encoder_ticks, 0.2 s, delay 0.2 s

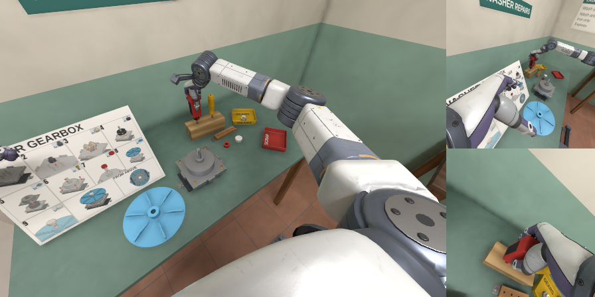R joints 79 34 -72 67 61 -64 29, 743 -222 175, -1 2 -100, 100 9 -1, 36, tips 15 20 124, 21 71 125, 3 72 125, -12 69 122, -28 68 109. L joints 48 71 -28 99 127 -74 7, 479 279 328, -32 -66 -68, -87 49 -7, 96, tips 15 12 123, 21 -106 124, 4 -106 125, -13 -107 122, -28 -104 102. Torso joints 689. Base. Head -28 48. Camera 120 -37 598, 59 -31 -74, -47 -88 0
2942,2430,1230,2809,2742,1324,2379,36,15,20,124,21,71,125,3,72,125,-12,69,122,-28,68,109,2592,2860,1727,3174,3492,1211,2126,96,15,12,123,21,-106,124,4,-106,125,-13,-107,122,-28,-104,102,689,0,0,2048,1729,2595

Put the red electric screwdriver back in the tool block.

2943,2430,1230,2809,2741,1322,2381,38,15,18,124,21,74,125,3,74,125,-12,72,122,-28,70,109,2591,2861,1728,3174,3493,1212,2126,96,15,12,123,21,-106,124,4,-106,125,-13,-107,122,-28,-104,102,689,0,0,2048,1730,2595
